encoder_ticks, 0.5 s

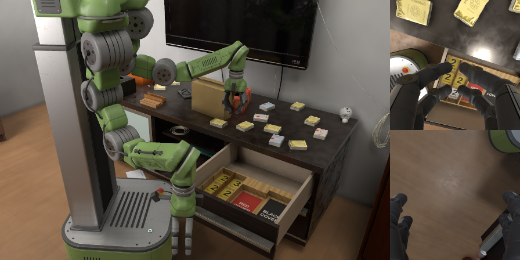R joints 42 -23 44 92 121 146 -11, 319 -415 545, 0 0 -100, 0 100 0, 126, tips 18 -74 147, 18 74 147, -18 74 147, -18 -74 147. L joints 4 -24 87 50 122 146 -77, 473 224 645, 0 -1 -100, 97 -25 0, 8, tips 18 12 147, 18 -12 146, -18 -12 146, -18 12 146. Torso joints 430. Base. Camera 405 -1143 1271, -7 88 -47, 100 8 0
2531,1784,2544,3090,3427,3713,1919,126,18,-74,147,18,74,147,-18,74,147,-18,-74,147,2094,1770,3033,2616,3432,3712,1168,8,18,12,147,18,-12,146,-18,-12,146,-18,12,146,430,0,0,2048

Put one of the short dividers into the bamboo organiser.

2531,1785,2540,3091,3430,3709,1923,126,18,-74,147,18,74,147,-18,74,147,-18,-74,147,2292,1912,3096,2463,3304,3845,1002,8,18,12,146,18,-12,146,-18,-12,146,-18,12,146,431,0,0,2048
